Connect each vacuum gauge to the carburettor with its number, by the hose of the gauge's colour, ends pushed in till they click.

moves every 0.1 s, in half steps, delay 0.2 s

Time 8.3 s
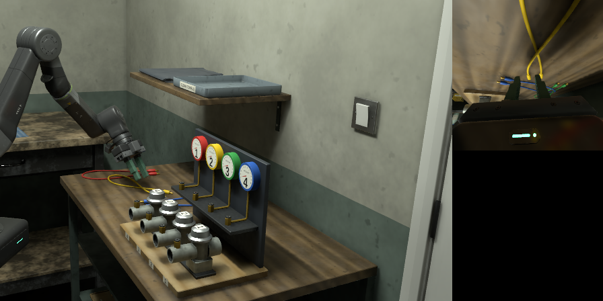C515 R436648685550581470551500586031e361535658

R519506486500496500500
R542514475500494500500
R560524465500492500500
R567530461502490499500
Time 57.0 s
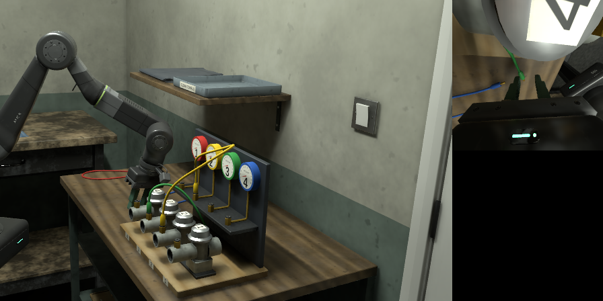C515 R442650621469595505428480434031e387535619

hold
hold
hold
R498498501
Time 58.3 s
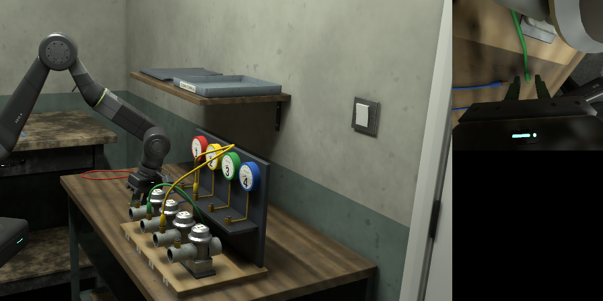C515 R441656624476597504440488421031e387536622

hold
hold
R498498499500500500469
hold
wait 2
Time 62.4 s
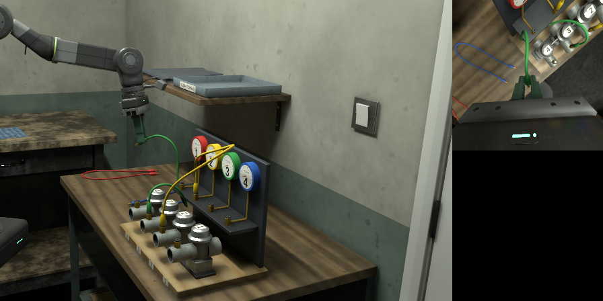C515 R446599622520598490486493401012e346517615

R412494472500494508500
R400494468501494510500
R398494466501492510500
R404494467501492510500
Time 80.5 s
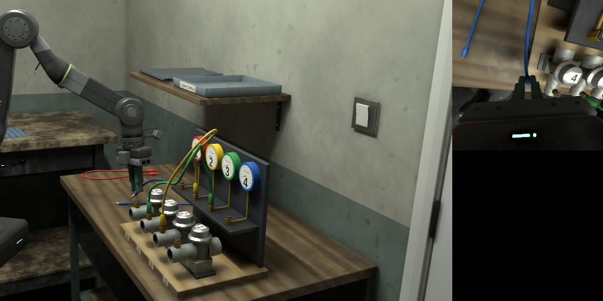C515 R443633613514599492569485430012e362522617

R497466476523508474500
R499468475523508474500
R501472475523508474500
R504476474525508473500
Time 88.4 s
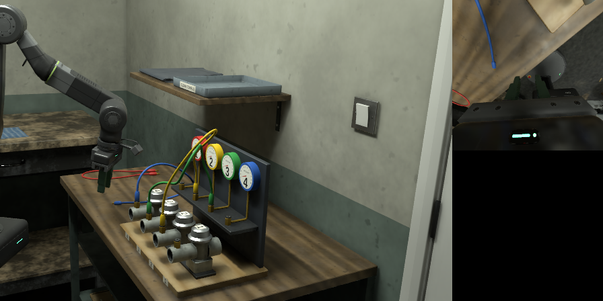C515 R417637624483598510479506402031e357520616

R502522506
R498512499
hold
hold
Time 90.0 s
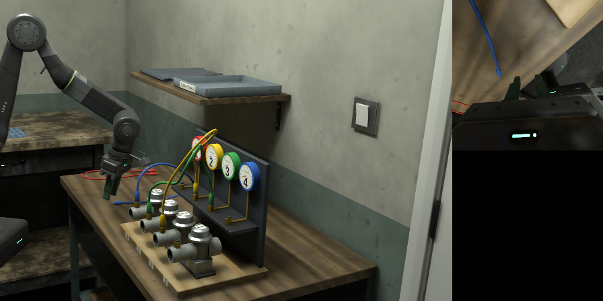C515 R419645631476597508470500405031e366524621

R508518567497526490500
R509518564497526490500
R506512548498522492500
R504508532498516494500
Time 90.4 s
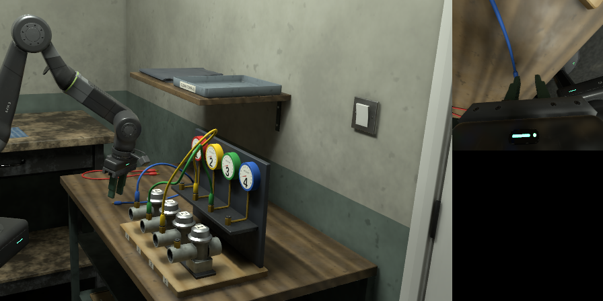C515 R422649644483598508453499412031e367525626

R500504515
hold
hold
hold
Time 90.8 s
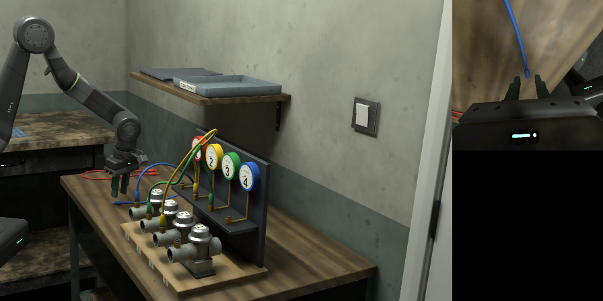C515 R423651651487599508445500417031e367526630

hold
R496508501502498501500
R495518504
R492528502502498501500
R492532502
R496526501
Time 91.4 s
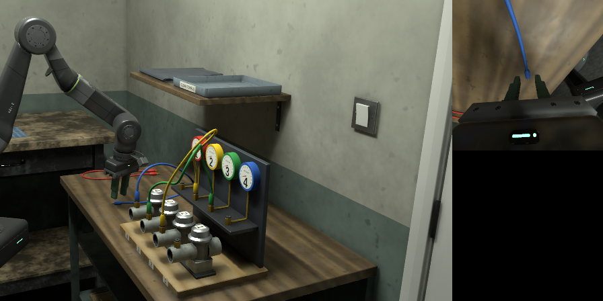C515 R422653651486599509446500416031e369527631

R500514500
hold
R498500499
R498500499500498500469
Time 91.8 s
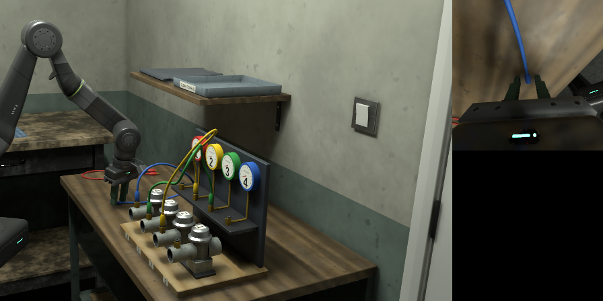C515 R422659652486599510446501416031e372529633

hold
hold
hold
hold
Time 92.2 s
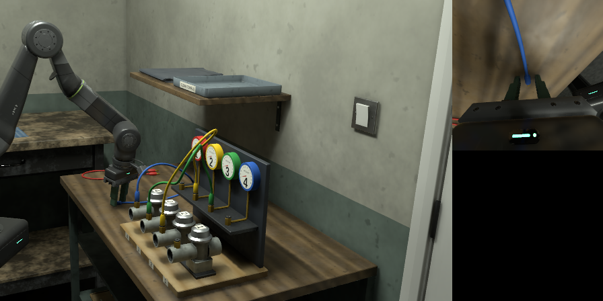C515 R421659652486598510447500415031e372529633

hold
hold
hold
R498484499
R496468495
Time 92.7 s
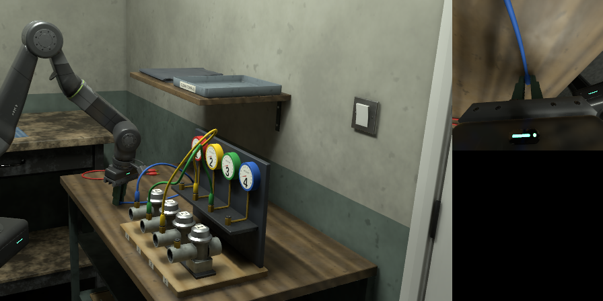C515 R421659652486598510447500415011e372529633

R495444485498496494500
R492426473497492490500
R485414458495486485500
R482412447494482481500
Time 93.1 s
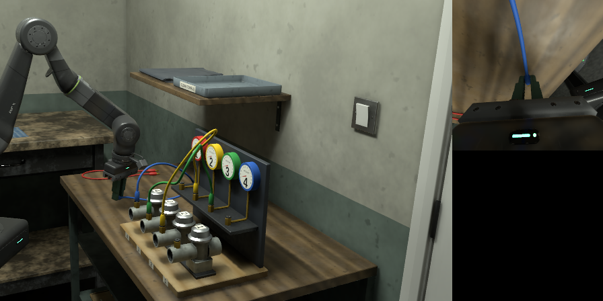C515 R421652650487599509448501415011e367526630

R481410443494480479500
R482412443492480480500
R482412443490480480500
R484412442490480480500
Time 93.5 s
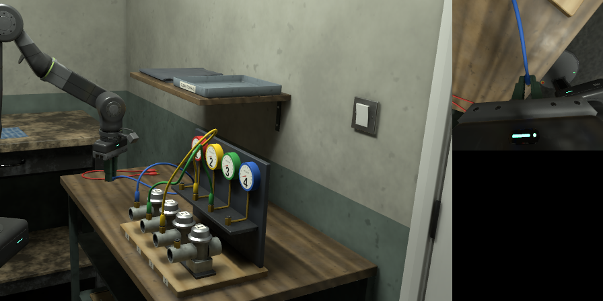C515 R418633640500600505459504409011e347517619

R488416439490480480500
R495424435492480480500
R511442426495480478500
R527460417497478478500
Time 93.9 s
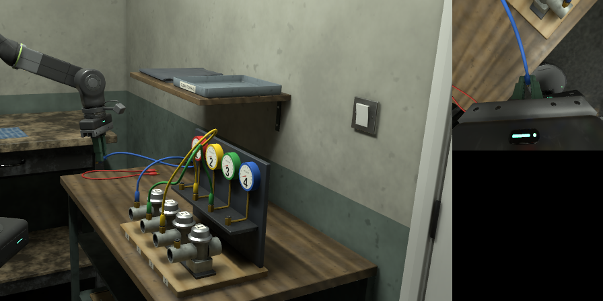C515 R414613627515599499475503403011e325514607

R538470411497476478500
R543474407499476477500
R544476405499476477500
R546476404499476475500
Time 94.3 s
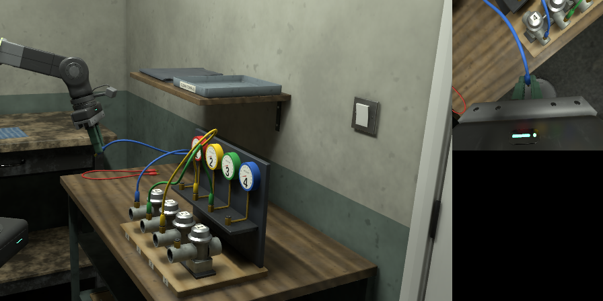C515 R419603609532595501492504400011e314515604

R547480406499476475500
R547484408499478475500
R552496411501480477500
R557506414504480480500
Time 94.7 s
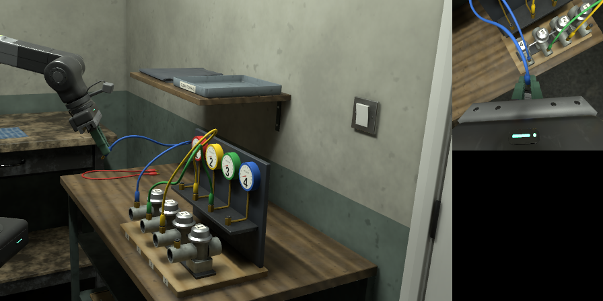C515 R429598588547588508512503401011e317515607

R560514417506478479500
R558516417506478479500
R558516417506480479500
R557516420506480479500
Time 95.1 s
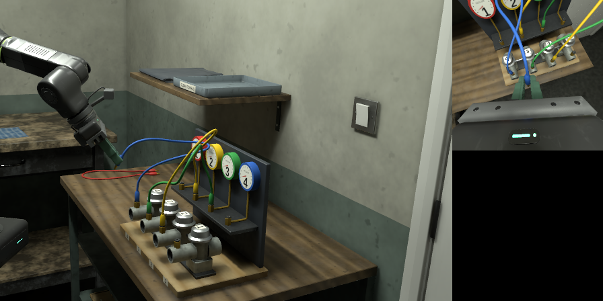C515 R441599569559579520528503404011e334515603

R560516423506480479500
R566514428508480479500
R574514440510478478500
R581514450513476479500
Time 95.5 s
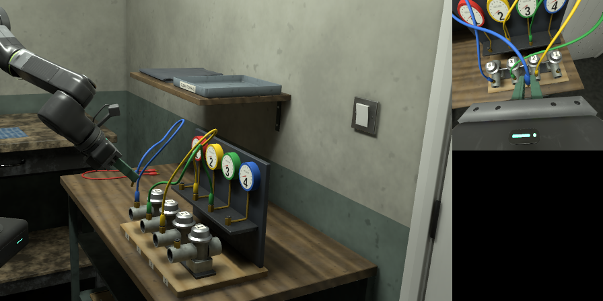C515 R454603551565568533544502410011e353520587

R587514457513476481500
R589512462513476481500
R588508481510478484500
R585504503507482488500
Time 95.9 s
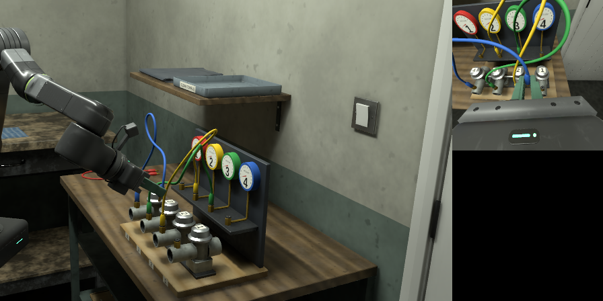C515 R472606538567555551560502420011e372533569

R585500533504484493500
R585498552503486497500
R580500557502488499500
R570506552500490500500
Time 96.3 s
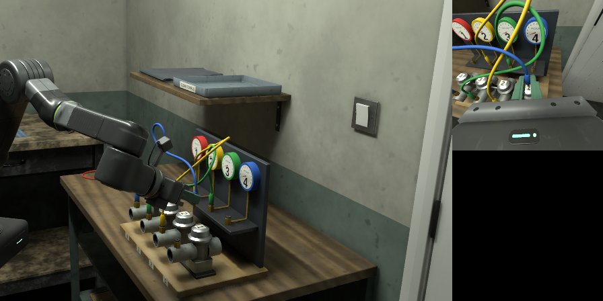C515 R492608538562546564572500430011e388549560

R548518535499492498500
R527528521
R509528510
R502520506500500500500
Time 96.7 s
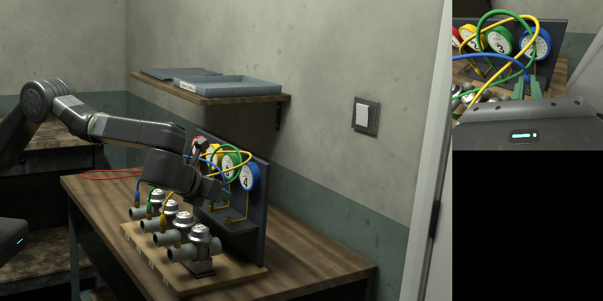C515 R507610548556545569577500437011e400560561

hold
hold
R497498503
hold
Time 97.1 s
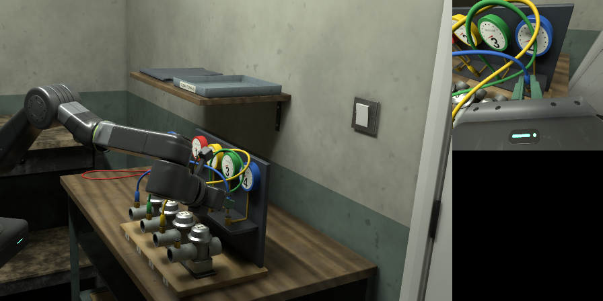C515 R509615549556545570578500437011e402562561

hold
R499498504
R500500508
R500504508
R499510504
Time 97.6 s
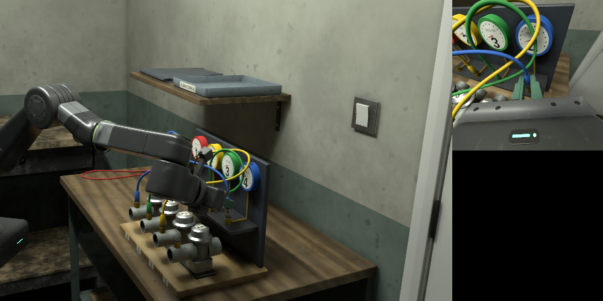C515 R509615550556545570578500437011e401562561

R499516502
R499518502
hold
hold
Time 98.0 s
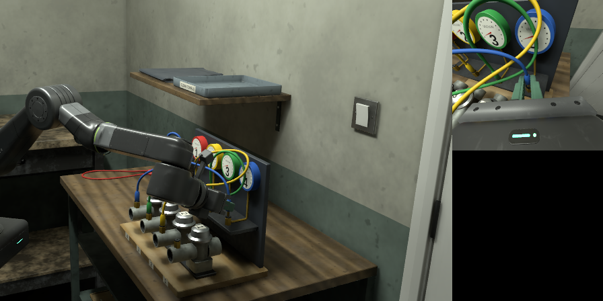C515 R509617550556545570578500437011e402563561

hold
R499510502
R499518502
R498522501504500499500
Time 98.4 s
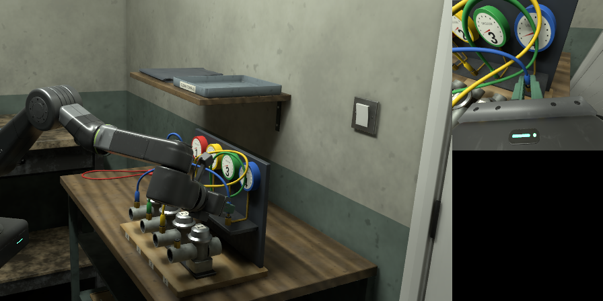C515 R509618550557544570578500437011e402563561

R498522501506500498500
R499522502499500502500
R499520504492500509500
R499512504490500509500
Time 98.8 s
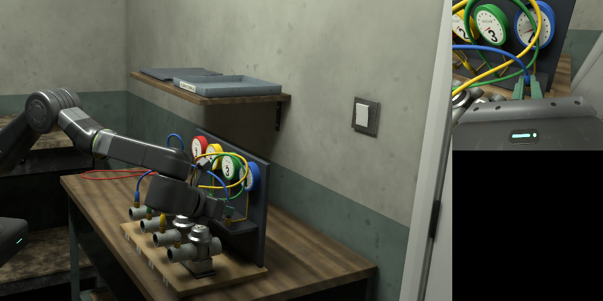C515 R509620550557540571578500437011e403565560

R499512504490500509500
R499506502495500506500
R499500502502500499500
R499498502
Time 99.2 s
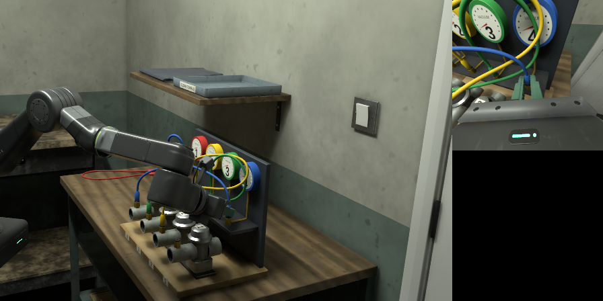C515 R509621550556546569578500437011e403564561

hold
hold
R499498502500500500519
hold
hold
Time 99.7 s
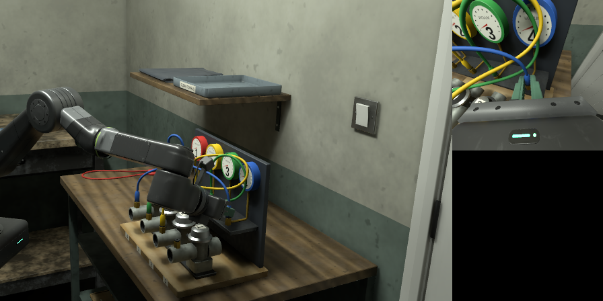C515 R509621550556545570578501437011e403564561

hold
hold
hold
R493494498
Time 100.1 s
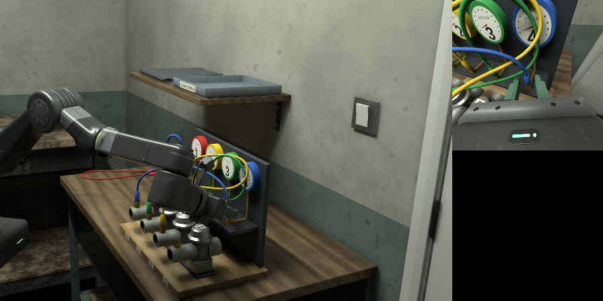C515 R510621550556545570578501437030e403564561

R489488491
R482476481
R472462471
R467454466496500501500
R464452463490500503500
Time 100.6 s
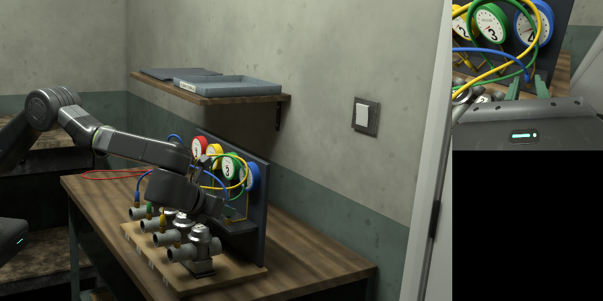C515 R507618548556545570578501437030e401563560

R459460462481498508500
R455470462474496512500
R450478461469498514500
R448480459466498512500
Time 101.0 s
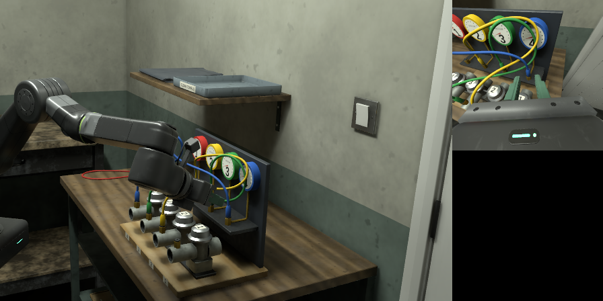C515 R500609539554552566578498438030e396558559

R444480467466494512500
R442482480466494512500
R437480498466494512500
R430478517466490512500
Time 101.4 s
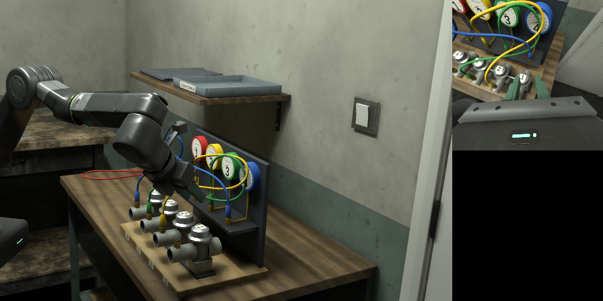C515 R488604530547571553580491441030e391550561

R428478530467488514500
R426478539467488514500
R424480546468486512500
R423480551468484512500
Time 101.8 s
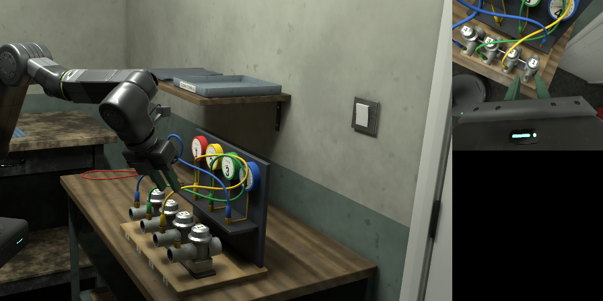C515 R474600532536586536585485449030e381538572

R428484558470482511500
R435492568472478511500
R440498577474476510500
R446502583474476510500
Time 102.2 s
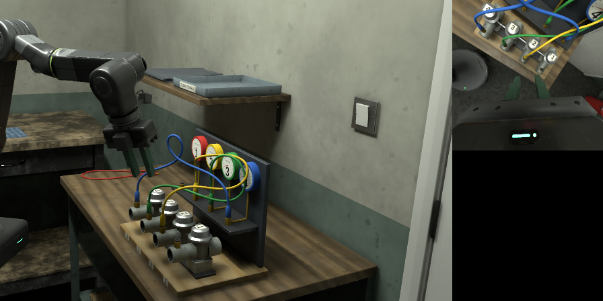C515 R458596543526595518591482464030e368526586

R449506587476476509500
R452510590478474509500
R454510589479472506500
R456508589481470506500
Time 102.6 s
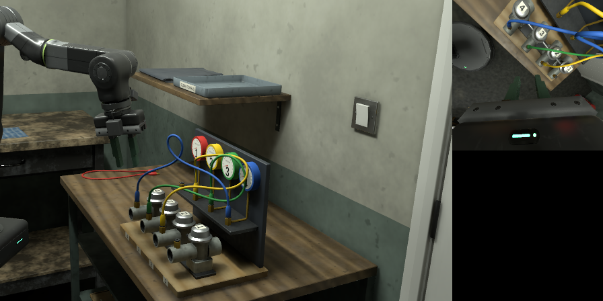C515 R446597561517599502597484484030e354519599

R456510589483470505500
R458512590483468505500
R463512591484468503500
R469516591486468502500
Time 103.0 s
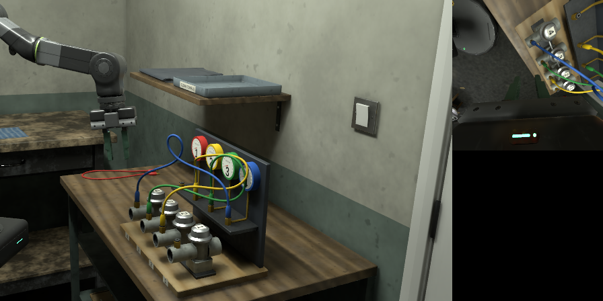C515 R436599580513599490599488509030e342516606

R474518592488468502500
R478522592487466500500
R481524594487466500500
R485526595489466499500
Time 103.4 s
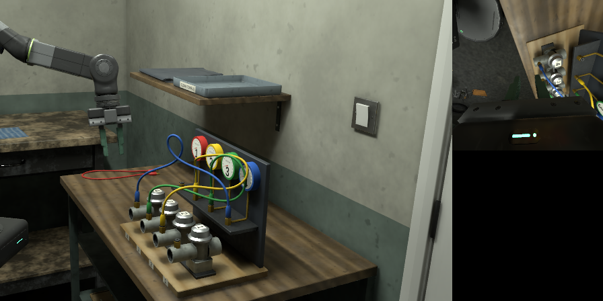C515 R429603601515597481594492534030e334515609

R489530595491466499500
R491530595493468498500
R494530596493468498500
R494532596493468496500
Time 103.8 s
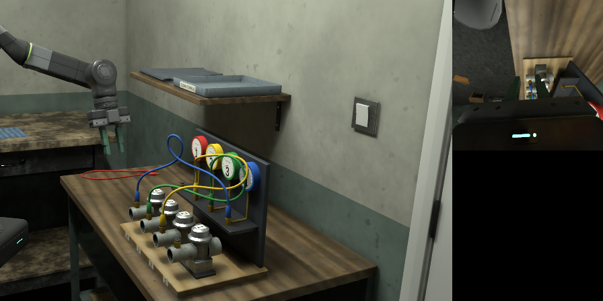C515 R426609622522595477581496558030e333515612

R494532598493468496500
R496532597494468495500
R498532597496466495500
R496532597496466495500
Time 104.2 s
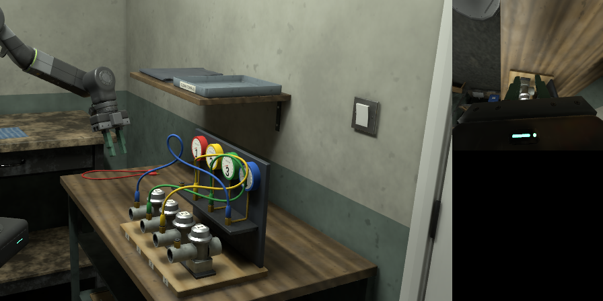C515 R424615644530592476564499576030e338516618

R497532599496468495500
R497532599498468494500
R497532599498470494500
R497532599498470492500
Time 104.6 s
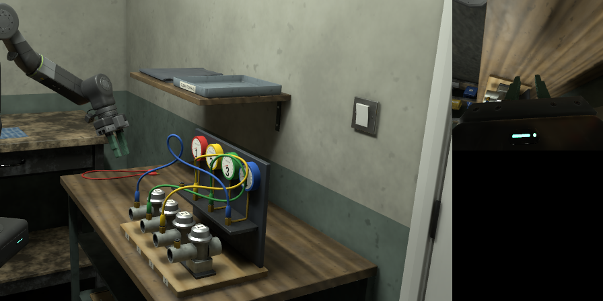C515 R424623666539590481543500590030e342518629

R497532599500468492500
R497532599502468493500
R497532599502470493500
R497532599501470491500
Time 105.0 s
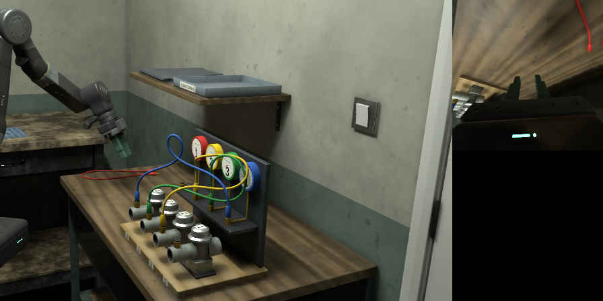C515 R423630688548587489520501598030e346522641

R497530601501470491500
R497530599501472491500
R496534591503476491500
R499538578504478493500
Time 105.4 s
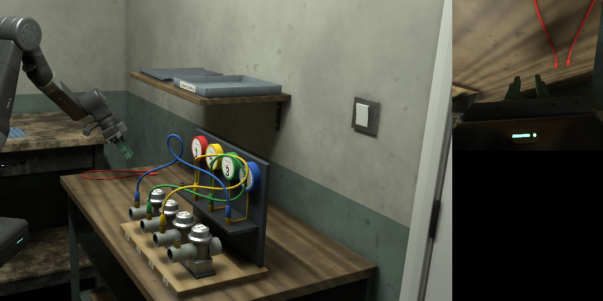C515 R421637711554584501497501600030e348528654

R499536552503484495500
R501530525
R502518506
R502506499
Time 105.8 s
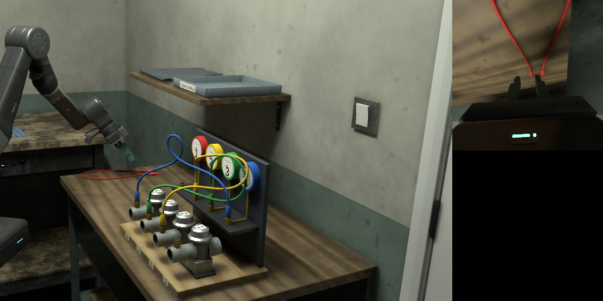C515 R420645728558581511481500598030e351535665

hold
R501500498
hold
hold
hold
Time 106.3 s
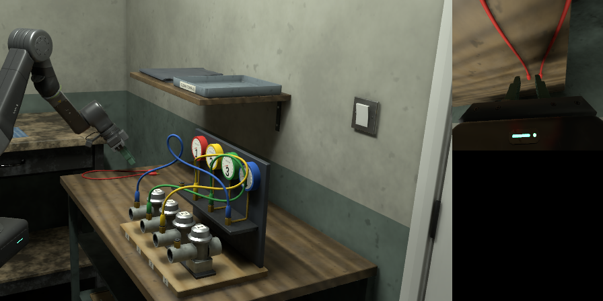C515 R421648729558581511481500598030e351537667

R501498496
hold
R501498498
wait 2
R520506502500496500500
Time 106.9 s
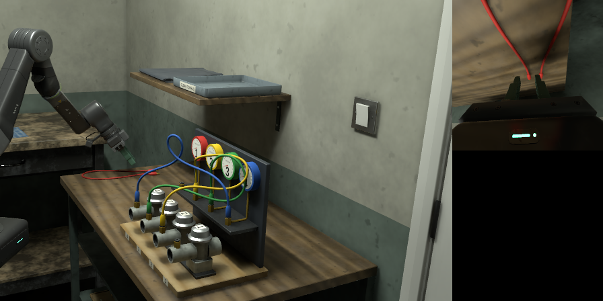C515 R421647729558581511481500598030e352537667

R542514506500494500500
R562526512500494500500
R572532516500492500500
R560536513
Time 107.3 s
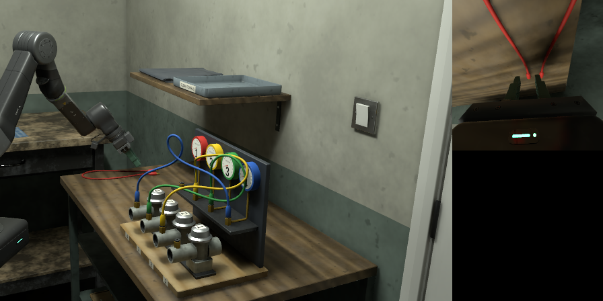C515 R427650730557581513478500598030e355539668

R540534507502496499500
R518526503
R504516499
hold
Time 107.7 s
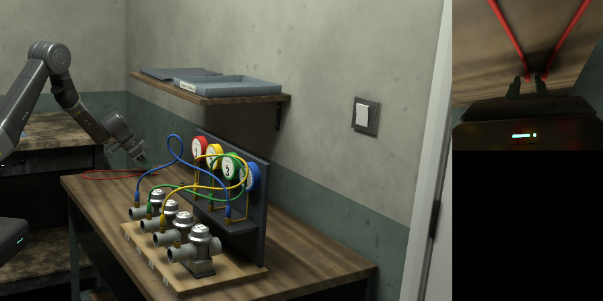C515 R439658732557581515475500597030e364546673

R498502499
hold
R498502499500500500470
hold
hold
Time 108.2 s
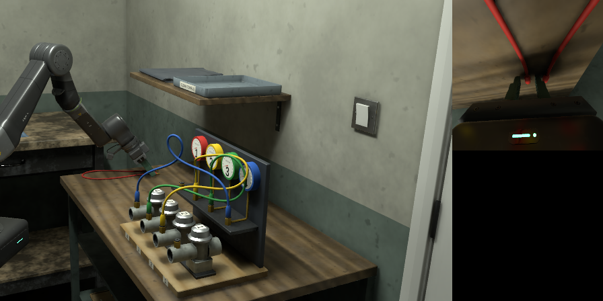C515 R439659732557581515474499597030e365548673

hold
hold
hold
hold
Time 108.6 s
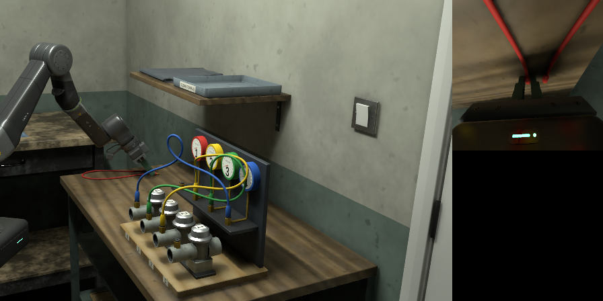C515 R439659733557581516474499597012e365548673

hold
R499486498
R501470496501502502500
R499454484503508503500
R499448469507514504500
R502458451512522507500
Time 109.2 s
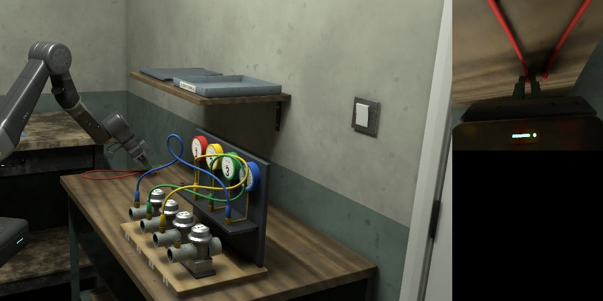C515 R439656732557581515475499597012e364546672

R502470439518528511500
R503476434518530511500
R501476435518530511500
R502478437520530511500
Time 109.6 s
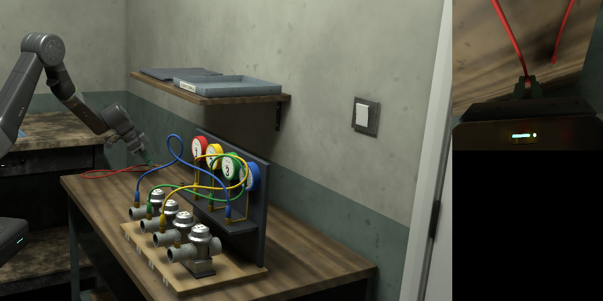C515 R440647723554583515491489599012e362539664

R502478437519530509500
R502478437519530509500
R502478439519530509500
R502478439520530511500
